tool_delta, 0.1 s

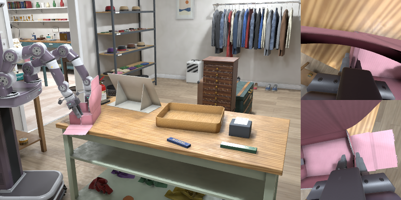R -496 658 1819, 38 92 5, -5 7 -100, 30. L -474 701 2063, 0 100 0, -6 0 -100, 13. Base. Camera 1514, -1 30 96, 100 2 0

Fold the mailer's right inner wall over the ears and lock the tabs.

R499499476497483500500 L500500500500500500487 B500500500
